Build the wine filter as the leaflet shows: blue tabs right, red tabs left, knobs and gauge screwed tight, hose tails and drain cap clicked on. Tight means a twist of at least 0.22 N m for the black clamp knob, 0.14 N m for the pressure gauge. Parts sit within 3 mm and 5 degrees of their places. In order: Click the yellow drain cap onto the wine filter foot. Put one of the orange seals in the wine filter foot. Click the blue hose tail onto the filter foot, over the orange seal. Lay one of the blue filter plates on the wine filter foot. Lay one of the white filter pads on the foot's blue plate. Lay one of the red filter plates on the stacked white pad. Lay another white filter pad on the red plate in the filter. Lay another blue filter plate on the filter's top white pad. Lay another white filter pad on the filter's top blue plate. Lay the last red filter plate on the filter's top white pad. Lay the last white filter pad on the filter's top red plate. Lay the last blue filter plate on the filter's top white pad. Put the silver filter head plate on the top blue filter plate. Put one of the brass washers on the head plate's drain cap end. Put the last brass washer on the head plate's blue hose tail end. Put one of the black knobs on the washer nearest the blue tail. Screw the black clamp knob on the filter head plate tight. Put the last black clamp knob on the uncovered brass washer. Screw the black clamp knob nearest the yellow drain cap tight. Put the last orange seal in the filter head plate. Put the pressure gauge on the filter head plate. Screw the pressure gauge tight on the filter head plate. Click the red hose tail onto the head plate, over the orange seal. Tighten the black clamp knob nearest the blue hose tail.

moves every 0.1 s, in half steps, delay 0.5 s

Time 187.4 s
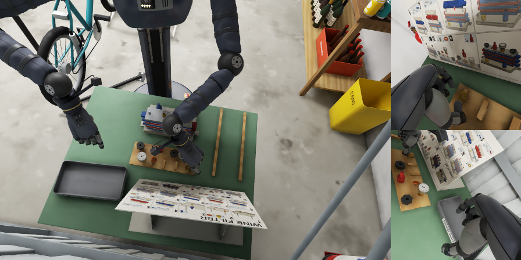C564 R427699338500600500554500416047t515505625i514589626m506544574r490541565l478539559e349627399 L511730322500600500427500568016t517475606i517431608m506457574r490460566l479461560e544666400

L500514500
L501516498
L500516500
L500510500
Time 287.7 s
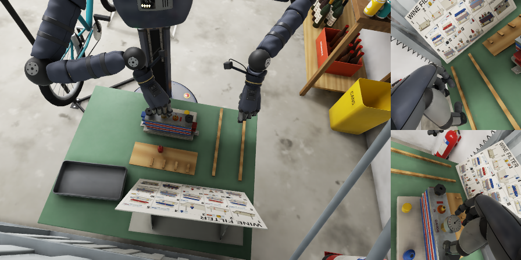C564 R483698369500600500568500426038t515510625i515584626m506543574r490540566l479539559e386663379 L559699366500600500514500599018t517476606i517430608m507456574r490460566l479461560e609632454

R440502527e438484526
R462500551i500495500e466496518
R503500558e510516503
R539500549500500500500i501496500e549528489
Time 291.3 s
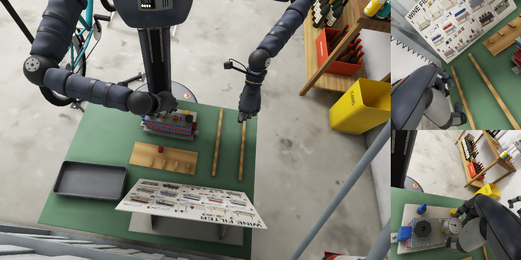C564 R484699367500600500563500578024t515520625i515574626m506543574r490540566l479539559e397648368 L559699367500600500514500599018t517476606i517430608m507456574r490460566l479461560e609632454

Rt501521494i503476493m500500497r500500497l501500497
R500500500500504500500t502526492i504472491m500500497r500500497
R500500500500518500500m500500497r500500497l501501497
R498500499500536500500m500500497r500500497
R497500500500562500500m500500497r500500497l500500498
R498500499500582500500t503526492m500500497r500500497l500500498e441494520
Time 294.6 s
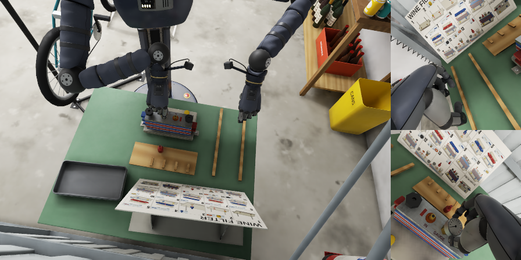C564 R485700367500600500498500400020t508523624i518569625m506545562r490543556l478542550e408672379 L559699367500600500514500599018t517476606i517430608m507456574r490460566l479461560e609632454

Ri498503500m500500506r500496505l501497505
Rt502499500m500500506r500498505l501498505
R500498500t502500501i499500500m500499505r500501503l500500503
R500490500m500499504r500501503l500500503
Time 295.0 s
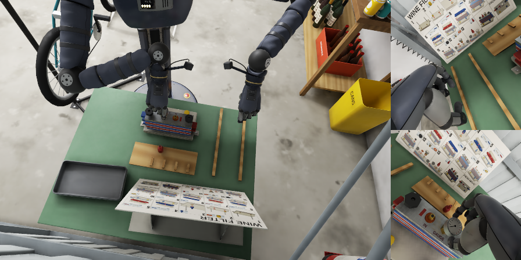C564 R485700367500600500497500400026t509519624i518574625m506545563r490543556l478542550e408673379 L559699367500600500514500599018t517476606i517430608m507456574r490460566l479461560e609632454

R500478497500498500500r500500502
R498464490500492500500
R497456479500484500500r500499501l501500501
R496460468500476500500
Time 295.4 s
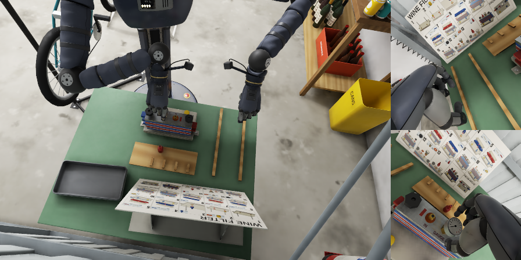C564 R485700367500600500497500400032t514514624i516578625m506544571r490540563l479539556e409673379 L559699367500600500514500599018t517476606i517430608m507456574r490460566l479461560e609632454

R494472458500470500500t500505500i500495500l500500501
R493488452500468500500e452466488
R493500452500466500500t500505500i500495500
R493510452500464500500t500502500i500499500
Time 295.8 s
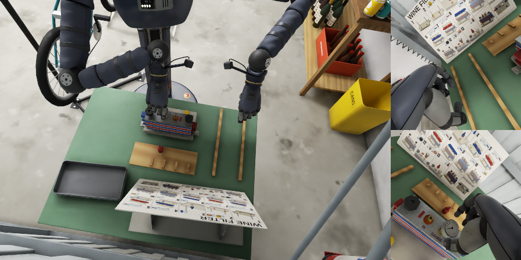C564 R485694366500600500501500400031t515515625i515578625m506543574r490541565l478539559e408669377 L559699367500600500514500599018t517476606i517430608m507456574r490460566l479461560e609632454

R493518452498466499500t500509499i500492499m500500499r500500499l501500499
R493534452498468499500t500501500i500499500m500501500r500501500l501500500
R494550455500468497500t501510498i501490498m500500499r500500499l500500499
R494566464501472498500t500498500i500502500m500500501r500500501l500500501
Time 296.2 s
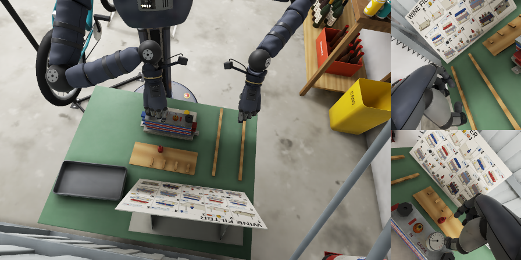C564 R484689358500600500520500402026t515518625i515575625m506543574r490540566l479539560e401664375 L559699367500600500514500599018t517476606i517430608m507456574r490460566l479461560e609632454

R495574472500480500500
R497580482498486499500i499505501
R499580489498490499500e494520516
R500576494500494500500l500500499e500518513
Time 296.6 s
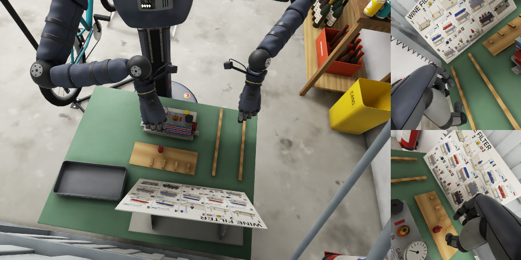C564 R482695347499600500546500411018t515524624i516570625m506544574r490540566l479539559e390661376 L559699367500600500514500599018t517476606i517430608m507456574r490460566l479461560e609632454

R500566497
R498550499
R500530500
R500514500
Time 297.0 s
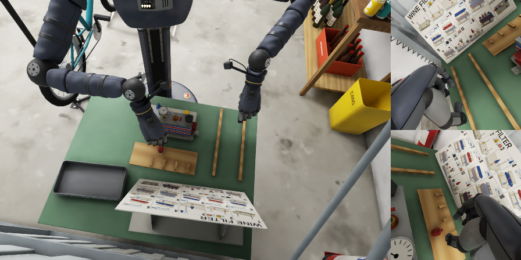C564 R481710341500600500559500419020t515523624i515571625m506543574r490540566l479539560e388665380 L559699367500600500514500599018t517476606i517430608m507456574r490460566l479461560e609632454

hold
hold
hold
hold
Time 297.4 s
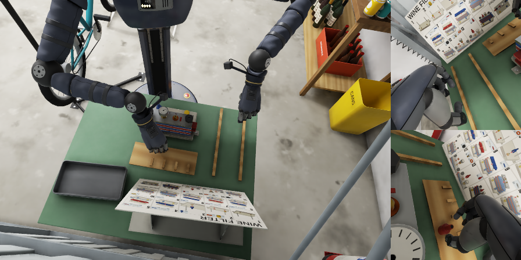C564 R481723340500600500560500420020t515522624i515572625m506543574r490540566l479539559e389668382 L559699367500600500514500599018t517476606i517430608m507456574r490460566l479461560e609632454

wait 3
R502506501
R502512501
R500522500500498500500
R500528500
R500524500
R500516500
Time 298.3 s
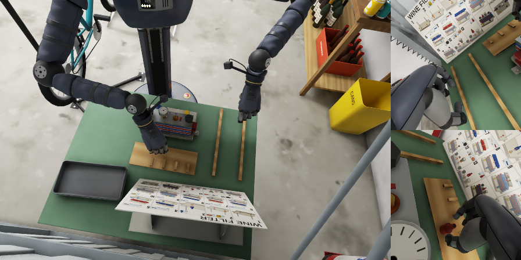C564 R481724340500600500560500420020t515522624i515572625m506543574r490540566l479539559e389669382 L559699367500600500514500599018t517476606i517430608m507456574r490460566l479461560e609632454

hold
R502502501
hold
Rt500505500i500495500
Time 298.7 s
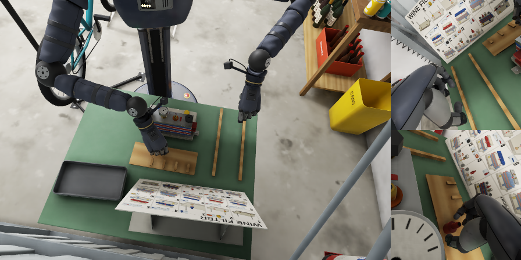C564 R482729340500600500561500421020t515522624i515572625m506543574r490540566l479539559e390670383 L559699367500600500514500599018t517476606i517430608m507456574r490460566l479461560e609632454

hold
Rt500505500i500495500
Rt500504500i500495500
Rt500504500i500495500
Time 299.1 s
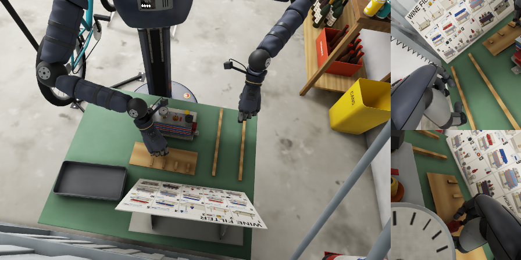C564 R482730340500600500561500421020t515522624i515572625m506543574r490540566l479539559e390671384 L559699367500600500514500599018t517476606i517430608m507456574r490460566l479461560e609632454

Rt500504500i500495500
Rt500503499i500496499r500500499
Rt501510497i502490497m500500497r500500497l500500498
Rt501517494i503483494l501500497
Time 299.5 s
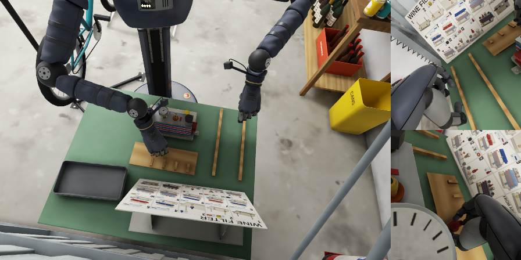C564 R482730340500600500561500421012t515528624i515566625m506543574r490540566l479539559e390671384 L559699367500600500514500599018t517476606i517430608m507456574r490460566l479461560e609632454

Rt501518494m500500497r500500497
Rt501518494i502482493m500500497r500500497l501501497
Rm500500497r500500497
R500492500i503482494m500500497r500500497l500500498
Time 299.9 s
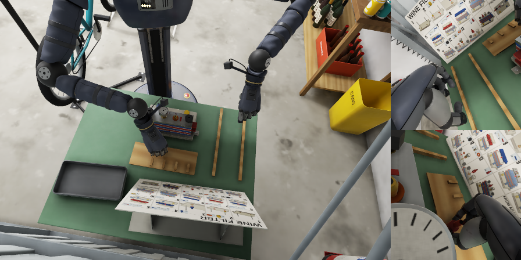C564 R482730340500600500561500421009t515529624i515563625m506543574r490540565l479539559e390671384 L559699367500600500514500599018t517476606i517430608m507456574r490460566l479461560e609632454

R500476500m500500497r500500497l500500498
R500452503
R502426504m500500497r500501498l500501498
R505408510e493466478
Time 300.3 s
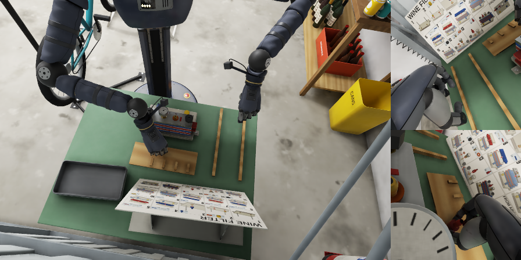C564 R482730340500600500561500421007t515531624i515563625m506544570r490540562l479540555e390671384 L559699367500600500514500599018t517476606i517430608m507456574r490460566l479461560e609632454

R509400518500500500500t501517495m500500497r500501498e498462475
R515402529e507468477
R523410541m500501498r499501499l500501499e518474476
R533422554
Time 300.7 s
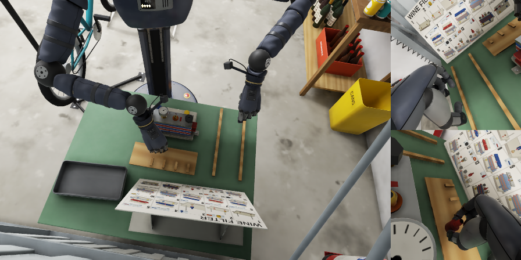C564 R482721341500600500561500421007t515531624i516563625m507544566r490540558l479540553e389668382 L559699367500600500514500599018t517476606i517430608m507456574r490460566l479461560e609632454

R538438567
R540462571r500502499
R538490567
R531514553
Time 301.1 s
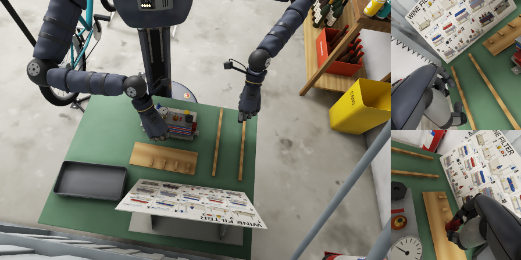C564 R485700346500600499561499421008t515531624i516563625m507544563r490541557l478541552e390661377 L559699367500600500514500599018t517476606i517430608m507456574r490460566l479461560e609632454

R518534534
R509538518
R503528508
R500518503
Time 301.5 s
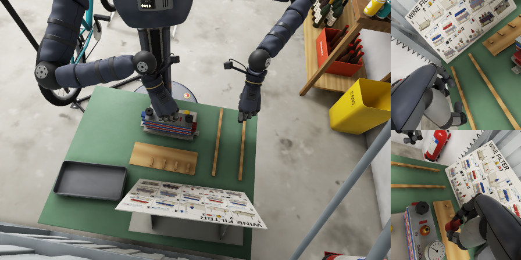C564 R493691361500600499561499421008t515531624i516563625m507545563r490543556l478542551e399662374 L559699367500600500514500599018t517476606i517430608m507456574r490460566l479461560e609632454

hold
hold
hold
R500500500500500497500t502526490i504474489
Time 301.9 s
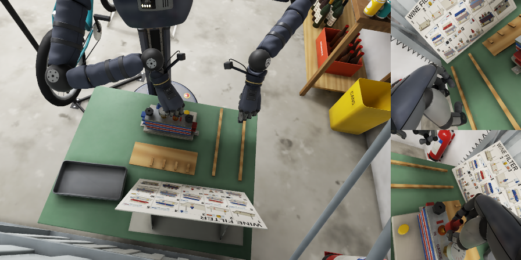C564 R496698366500600500561500421008t515531624i516563625m507545563r490543556l478542551e402666376 L559699367500600500514500599018t517476606i517430608m507456574r490460566l479461560e609632454

R500502500t503531487i506469486
R497504500500500494500t503532486i503468484
R497508500501500493500t506532486i502468484
R497512500501500493500
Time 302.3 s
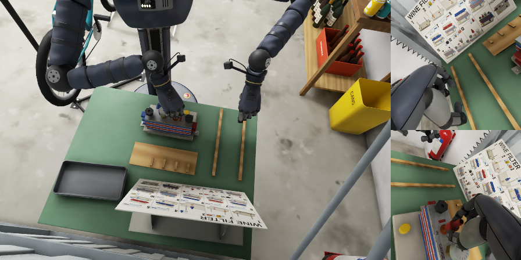C564 R496699366500600500561500421008t515531624i516563625m507545563r490543556l478542551e402667376 L559699367500600500514500599018t517476606i517430608m507456574r490460566l479461560e609632454

R498512499500500494500
R500512500
R500512500
R500510500e494500500
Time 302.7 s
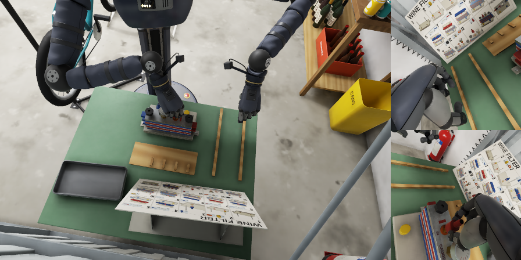C564 R496700366504600500561498421007t513532624i516562625m507545563r490543556l478542551e399668378 L559699367500600500514500599018t517476606i517430608m507456574r490460566l479461560e609632454

R500510500e496498499
R498512499
R500512500
R500510500
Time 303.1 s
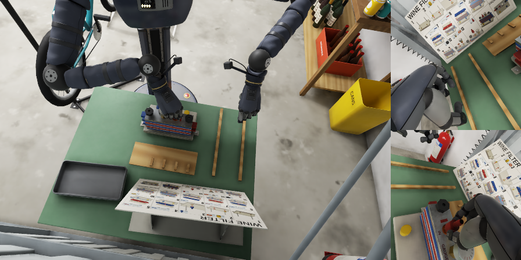C564 R496703365506600500561496421007t516531624i515562625m507545563r490543556l478542551e398669379 L559699367500600500514500599018t517476606i517430608m507456574r490460566l479461560e609632454

R500512500
hold
hold
R500504500500500500500t503528489i505473488
